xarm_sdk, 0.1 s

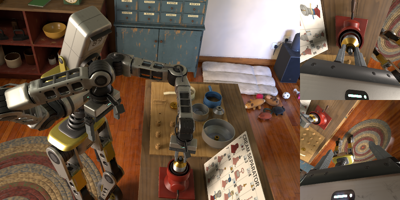R 354 -192 1330, 0 0 -100, 0 -100 0, 110. L 509 103 972, 0 0 -100, -90 -43 0, 27. Base. Camera 840 -676 2036, -41 63 -66, 82 57 4
right.set_servo_cartesian([354.2, -192.4, 1329.8, -180.0, 0.0, 0.0])
right.set_gripper_position(850)
left.set_servo_cartesian([509.3, 103.2, 972.0, -180.0, -0.1, -64.7])
left.set_gripper_position(207)
base.move(0.0, 0.0, 0.0)

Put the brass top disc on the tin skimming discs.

left.set_servo_cartesian([509.2, 103.1, 971.9, -180.0, -0.1, -64.7])
left.set_gripper_position(339)
